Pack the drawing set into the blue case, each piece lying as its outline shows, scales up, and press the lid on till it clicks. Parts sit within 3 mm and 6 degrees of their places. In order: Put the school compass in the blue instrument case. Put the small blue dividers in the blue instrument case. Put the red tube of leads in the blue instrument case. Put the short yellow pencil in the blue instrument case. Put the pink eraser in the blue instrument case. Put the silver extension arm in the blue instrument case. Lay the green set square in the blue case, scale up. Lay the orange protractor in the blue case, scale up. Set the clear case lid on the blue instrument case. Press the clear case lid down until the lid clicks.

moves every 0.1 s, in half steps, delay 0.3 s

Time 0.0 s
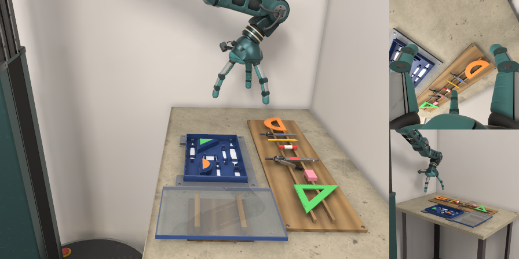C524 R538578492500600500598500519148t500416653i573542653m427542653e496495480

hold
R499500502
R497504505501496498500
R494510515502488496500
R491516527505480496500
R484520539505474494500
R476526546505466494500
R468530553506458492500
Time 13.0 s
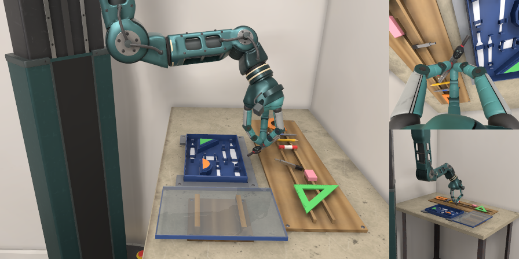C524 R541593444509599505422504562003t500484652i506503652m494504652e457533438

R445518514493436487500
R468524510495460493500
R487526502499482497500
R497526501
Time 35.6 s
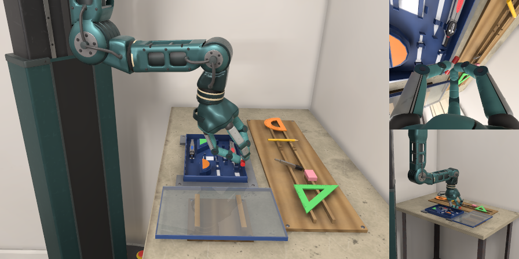C524 R528595423559580497580441496005t500484652i507504651m494504651e443532439

R500518500
R500512500
R500506500
hold
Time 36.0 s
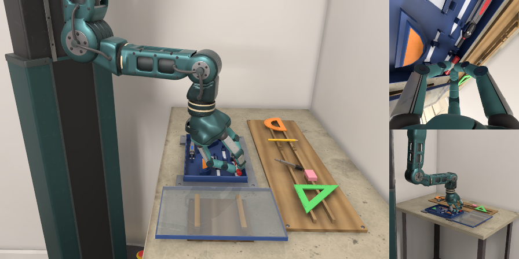C524 R527600422561579498579439500005t500484652i507504651m494504651e443532439

hold
Rt500505498i498499499m504498498
Rt500502499i502501500m499501499
Rt500500499i506504502m493504501
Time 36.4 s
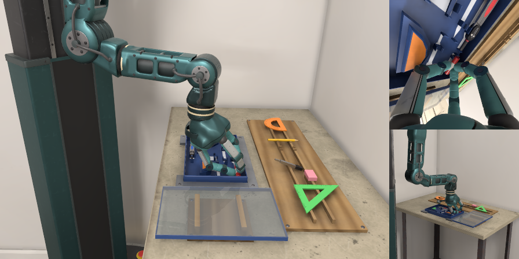C524 R527601422561579498579439500005t500484652i507504651m494504651e443532439

Rt500499500i507504502m492505501
Ri506504501m492504501
hold
R500494500t500499501i503502501
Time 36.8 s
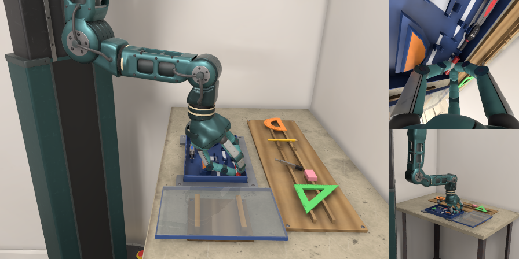C524 R527601422561579498579439500012t500484652i512507652m489506652e443532439

R500486500t500499501
R500474500
R500462500i499500500
R506464501m501500500
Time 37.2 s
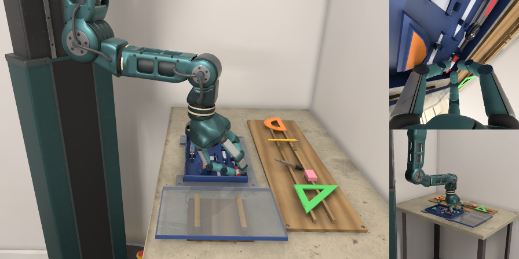C524 R527600422561580498580439500019t500482653i515509653m485509652e443532439

R522478500
R525490500
R516496499t500501499
hold
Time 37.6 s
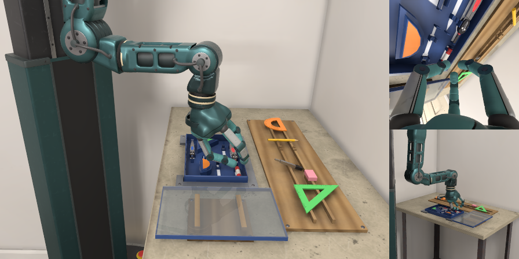C524 R529593422561579498579439500018t500482653i515509653m485509652e444532438

hold
R497500501
hold
R500498500
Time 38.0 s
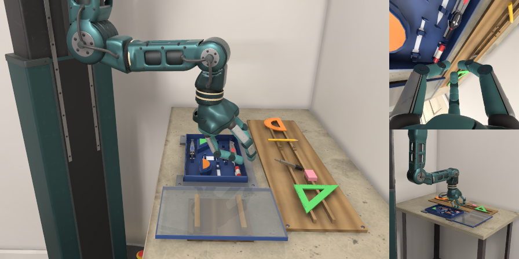C524 R531593422561580498580439500017t500483652i515509653m485509652e446532438

R504490505504506500500
R509482509512514504500
R518482521522532509500
R528486533534550513500
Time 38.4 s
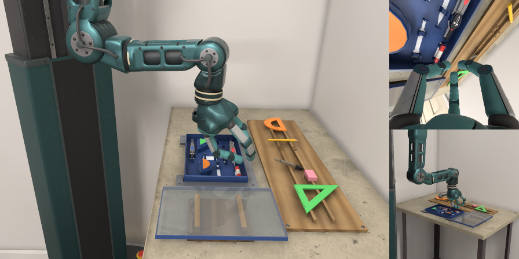C524 R531592422561580498580439500017t500483652i515509653m485509652e446532438

R534494543543564518500
R537498546546572520500
R536498544540570519500
R531498536532562517500
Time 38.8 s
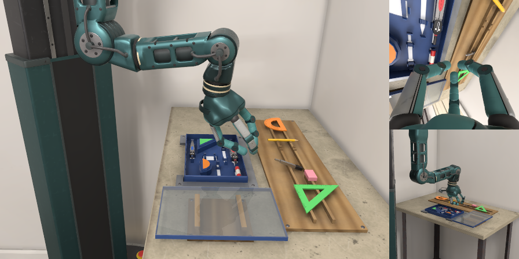C524 R535589428554584497578448466017t500483652i515509653m485509652e455533436

R520498526523546512500
R512500515515528506500
R505500507508512502500
hold
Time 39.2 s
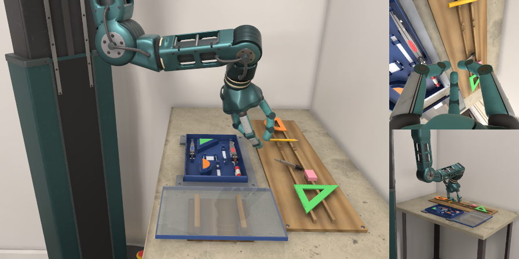C524 R542589437541591498556473421017t500483652i515509653m485509652e463532435

R498500499500500500500
hold
Rt500499500i501500500
R500500500t500490504i509505503m492505503
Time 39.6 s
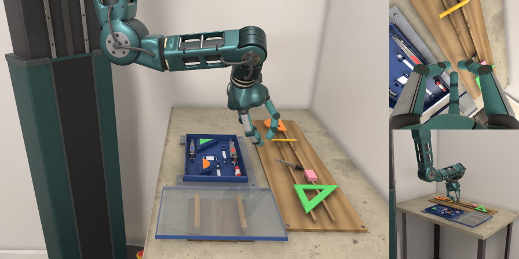C524 R543589438539592498549478415017t500483652i515509653m485509652e464532435

Rt500468507i527516506m473516506
Rt500448503i546526503m454527503
Rt500447497i548528497m451528497
Rt500463494i535520494m465520494
Rt500480495
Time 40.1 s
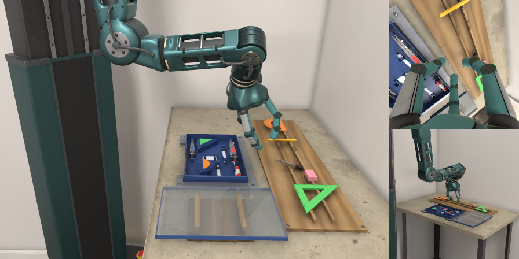C524 R543589438539592498549478416074t500453659i538522659m462522658e464532435

hold
Rt500497499i502501499
Rt500503500i500500499m501500500
R503500504502506501500t500515500i494497500m506497500
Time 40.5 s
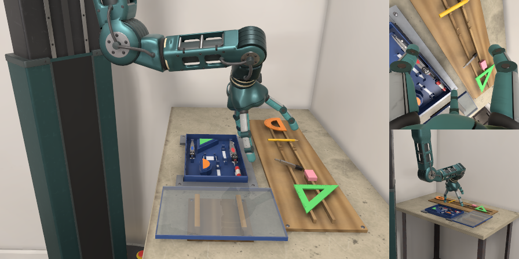C524 R543589438539592498549478416148t500415653i572542653m428542653e464532435

R509500509507516504500t500513500i490494500m510494500
R517500520513534509500t500510500i490494500m510494500
R525500529519552512500t500506499i491495499m509495499
R531498539523568517500t500505500i491495500m509495500
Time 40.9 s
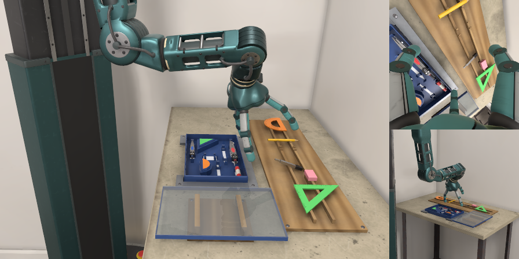C524 R544589439538593498544480413135t500426653i567539653m433539653e464532435

R535498545524578519500t500504500i490494500m510494500
R539498550524586519500t500505500i490494500m510494500
R539500550521588520500t500507500i490494500m510494500
R538500549517588520500t500508500i490494500m510494500
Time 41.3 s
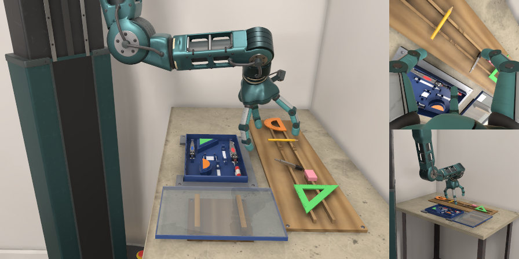C524 R550589447525597498500497400113t500433653i555532653m445532653e469531435

R538502549512588520500t500508500i490494500m510494500
R535510545509582518500t500508500i490494497m510494496
R531520539506572514500t500508500i490494491m510494491
R520528526503550511500t500508500i490494488m510494487
